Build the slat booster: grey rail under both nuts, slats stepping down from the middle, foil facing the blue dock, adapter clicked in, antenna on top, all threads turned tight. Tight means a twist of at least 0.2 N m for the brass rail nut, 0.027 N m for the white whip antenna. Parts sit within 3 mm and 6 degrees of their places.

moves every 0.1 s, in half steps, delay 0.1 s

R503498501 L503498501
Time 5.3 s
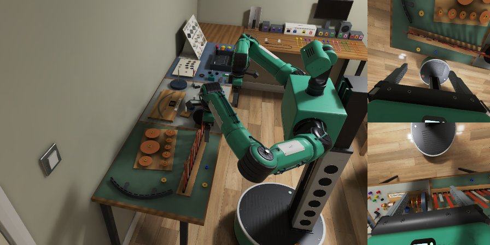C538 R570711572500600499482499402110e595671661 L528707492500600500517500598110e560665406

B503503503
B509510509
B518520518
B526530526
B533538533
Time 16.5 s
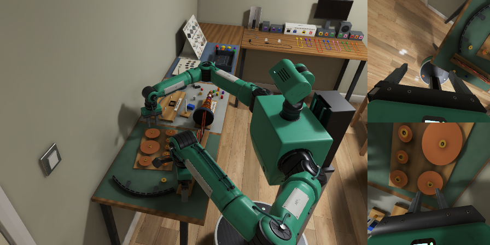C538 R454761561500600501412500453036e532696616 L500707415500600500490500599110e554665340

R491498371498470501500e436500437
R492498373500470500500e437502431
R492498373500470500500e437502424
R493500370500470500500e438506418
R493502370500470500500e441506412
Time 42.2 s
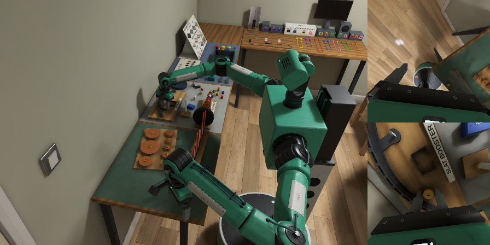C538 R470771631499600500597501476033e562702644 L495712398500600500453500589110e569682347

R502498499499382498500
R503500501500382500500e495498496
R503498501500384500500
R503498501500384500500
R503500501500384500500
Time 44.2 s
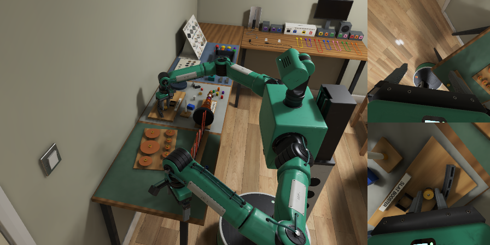C538 R470771631500600500436500423033e562702644 L496712398500600500454500589110e570681347

R501498502500432500500
hold
R502498499500496500500
R502498499500508500500
R502498499500550500500
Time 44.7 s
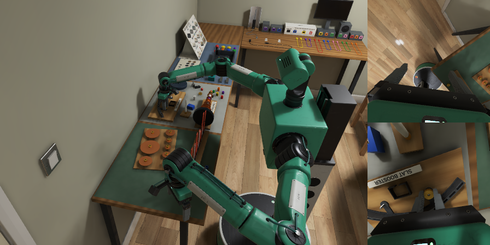C538 R470771631500600500460500408024e562702644 L496712398500600500454500589110e570681347

R502498499500592500500
R502498499500612500500
R502498499500616500500e495496496
R502498499500616500500
R502498499500616500500
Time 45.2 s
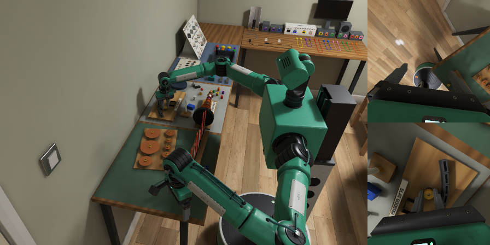C538 R470771631500600500402500482024e562702644 L496712398500600500453500589110e570682347

R502498499500618500500
R502498499500618500500
R502498499501616502500
R502498499500616500500e498496497
R503498498500616500500
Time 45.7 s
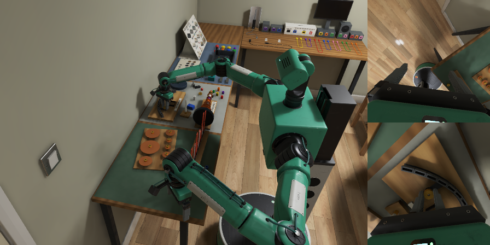C538 R470771631500600500439500579024e562702644 L496712398500600500454500589110e570681347

R503498498500616500500
R503498498500618500500
R503498498500618500500
R503498498500616500500
R503498498500616500500e492496496
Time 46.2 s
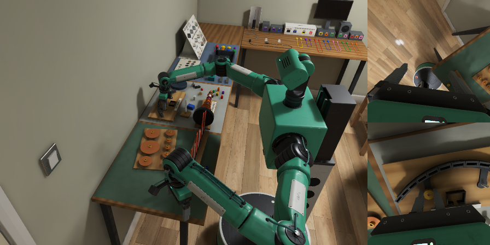C538 R470772631500600500552501586024e562702644 L496712398500600500454500589110e570681347

R503498498500616500500
R503498498500616500500
R502498496500616500500
R502498496500616500500
R502498496500618500500
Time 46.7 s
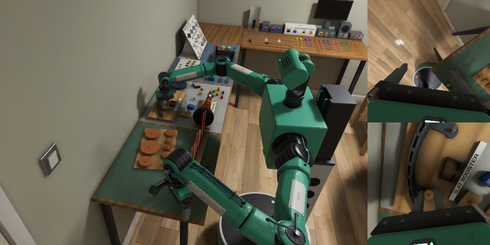C538 R470772631499600500600501494024e562702644 L496712398500600500454500589110e570681347

R502498496500618500500
R502498496500616500500e495496496
R502498496500608500500
R502498496500568500500
R501498497500524500500
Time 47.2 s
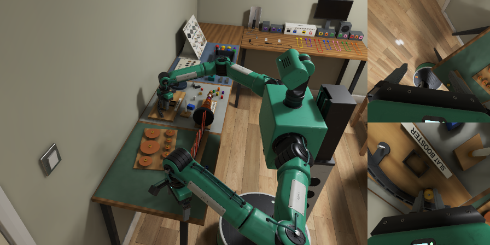C538 R470772631499600500562500422024e562701645 L496712398500600500454500589110e569681347

hold
hold
R501498497500500500510
R501498497500500500509
hold
hold
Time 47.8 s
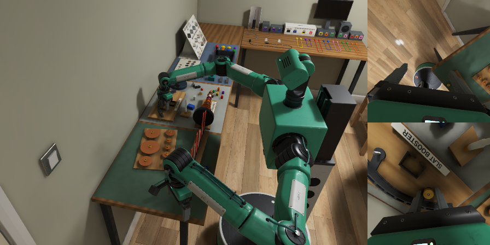C538 R470772631499600500561500420033e562701644 L496712398500600500453500589110e570681347

R503498501500472500500
R503498501500426500500
R503500501500396500500
R503498501500386500500
R503498501500384500500
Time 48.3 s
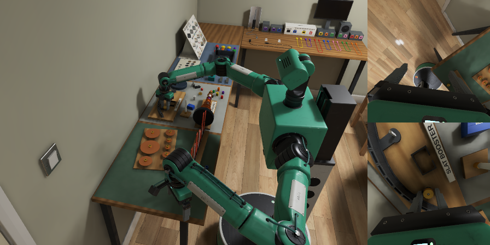C538 R470772631500600500594500466033e562702644 L496712398500600500454500589110e570681347

R502498499500382500500e495496496
R502498499500382500500
R500496500500384500500
R503498501500384500500
R503500501500384500500
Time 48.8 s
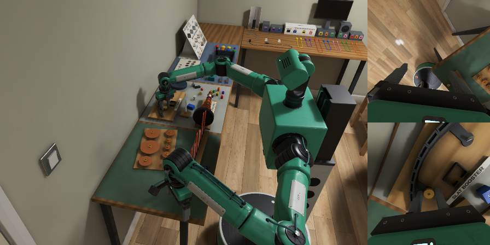C538 R470772631500600500566500575033e562702644 L496712398500600500453500589110e570682347

R503498501500384500500
R502498499500384500500
R502498499498384501500e496498498
R502498499498382501500
R501496502500382500500
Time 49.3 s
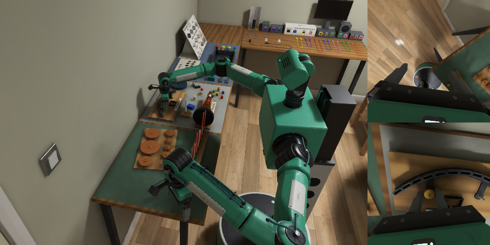C538 R470772630499600500474500597033e562702644 L496712398500600500454500589110e569682347

R503498501500384500500
R503500501500384500500
R503498501500384500500
R500498500500384500500e491496494
R500498500500384500500
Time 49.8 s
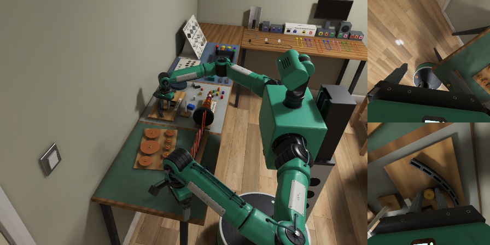C538 R470772631500600500401500511033e562702644 L496712398500600500454500589110e569682347

R502498499500384500500
R504500499500382500500
R503498501500382500500
R503498501500384500500
R503498501500410500467
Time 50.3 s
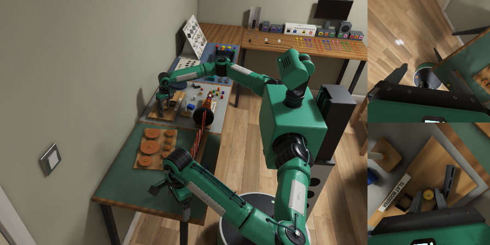C538 R470772631499600500436500423033e562702644 L496712398500600500454500589110e570681347

R503498501500456500500
hold
hold
R502498499500526500500
R502498499500572500500e492496496
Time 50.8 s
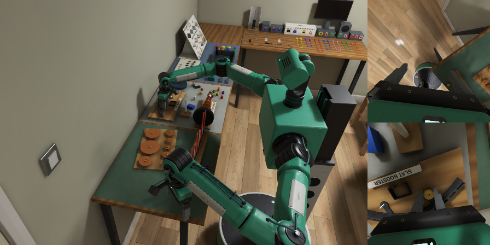C538 R470772631500600500460500408026e562703644 L496712398500600500454500589110e570681347

R502498499500606500500
R502498499500616500500
R502498499500616500500
R502498499500616500500
R502498499500616500500
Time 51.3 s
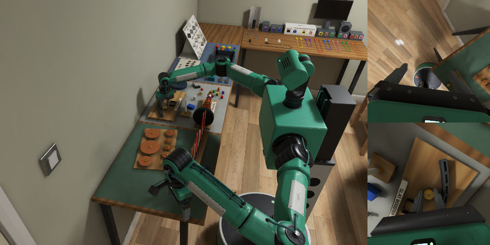C538 R470772631500600500402500482026e562702644 L496712398500600500454500589110e569682347

R502498499500616500500e498496497
R502498499500616500500
R502498499500616500500
R504498499500618500500
R504498499500618500500
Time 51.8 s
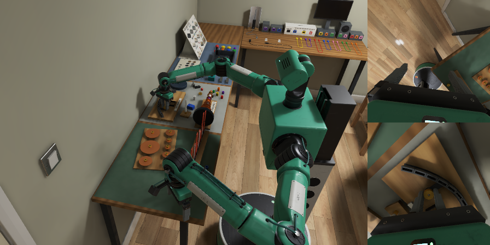C538 R470772631500600500448500585026e562702644 L495712398500600500453500589110e569682347

R504498499500616500500
R503498498500616500500e498496497
R503498498500616500500
R503498498500616500500
R505498497500616500500
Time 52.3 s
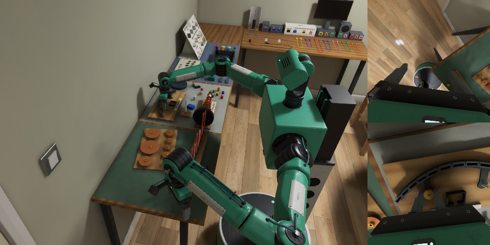C538 R470772631499600499552501586026e562702644 L496712398500600500454500589110e570682347

R505498497500616500500
R505500497500618500500
R504500495500618500500e488496493
R502500496500616500500
R502500496499616498500
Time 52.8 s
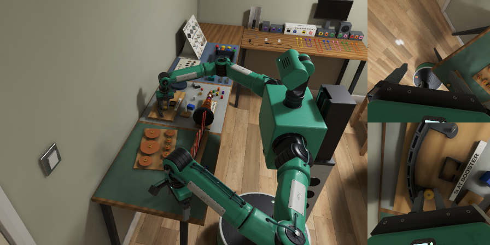C538 R470772631499600500600501493026e562701644 L496712398500600500454500589110e570681347

R502500496500616500500
R502500496500616500500
R502500496498590501500
R502500496498544501500
hold
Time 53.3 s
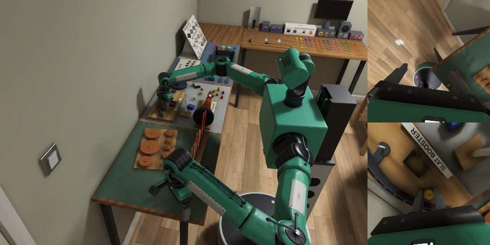C538 R470772631500600500562500422026e562702644 L496712398500600500454500589110e570681347

hold
R501500497500500500510
R501500497500500500507
R502498499500492500500
R503498501498450501500
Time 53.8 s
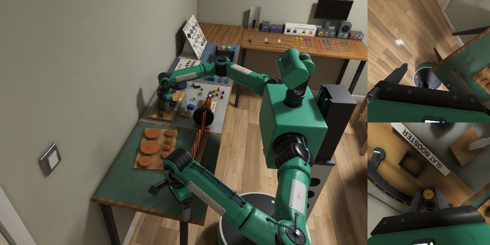C538 R470772631500600500562500422033e561702644 L495712398500600500453500589110e570681347

R503498501498406501500
R503498501500388500500e496496498
R502498499500384500500
R502496499500384500500
R503496501500384500500
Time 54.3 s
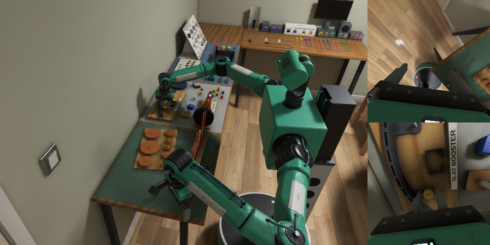C538 R470772630500600500600500498033e562702644 L495712398500600500453500589110e569682347

R503498501500384500500
R501500502500384500500
R501500502500382500500e498498497
R502498499500382500500
R502496499500384500500
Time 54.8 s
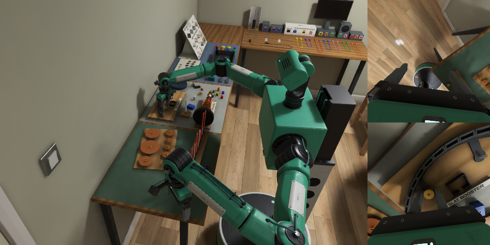C538 R470772631500600500538500593033e562702644 L495712398500600500454500589110e569682347

R502498499500384500500
R503498501500384500500
R503498501498384501500
R503498501498384501500e496496498
R501498502500384500500
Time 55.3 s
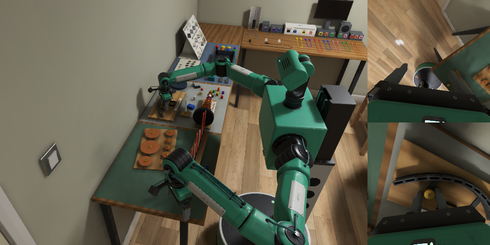C538 R470772631499600499436500576033e562702644 L496712398500600500454500589110e569682347

R500498500500384500500
R502500499500384500500
R503498501500382500500
R503498501500382500500
R503498501500384500500
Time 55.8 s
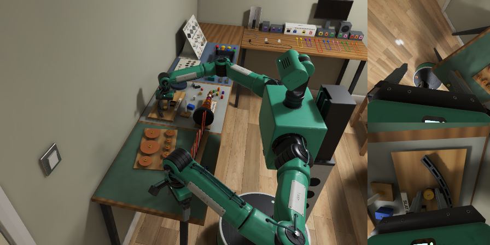C538 R470772631500600500403500478033e562703644 L496712398500600500454500589110e569682347

R502498499500384500500e495496496
R502498499500384500500
R502496499500392500467
R503498501500432500500
R502500499500474500500
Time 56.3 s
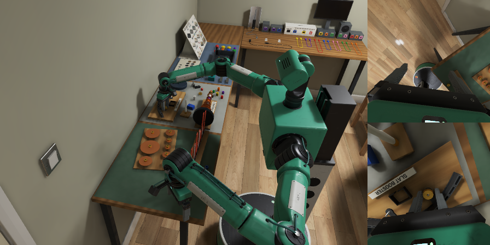C538 R470772631499600500460500408024e562702644 L496712398500600500454500589110e569682347

hold
R502500499500508500500
R502500499500550500500
R502500499500594500500
R502500499500614500500
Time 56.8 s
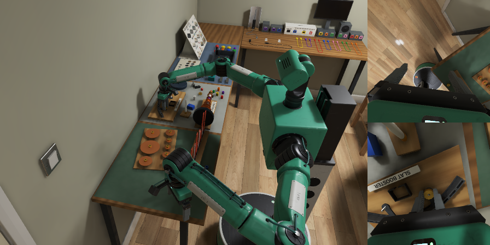C538 R470772631500600500441500419024e562702644 L496712398500600500454500589110e569682347

R502500499500618500500e491496494
R502500499500616500500
R502500499500616500500
R502500499500616500500
R502500499500616500500
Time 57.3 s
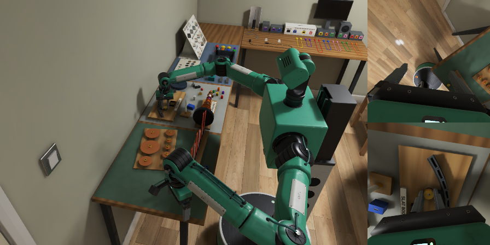C538 R470772631500600500401500515024e562702644 L496712398500600500454500589110e570681347

R502500499500618500500
R502500499500618500500
R503500498500616500500e499496498
R503500498500616500500
R503500498500616500500
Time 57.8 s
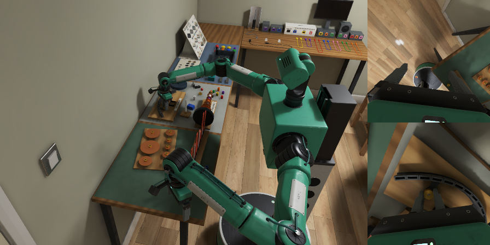C538 R470772631500600499478500598024e562702644 L496712398500600500453500589110e570682347

R503500498500616500500
R503500498500616500500
R503500498500618500500
R503500498500616500500e492496496
R503500498500616500500
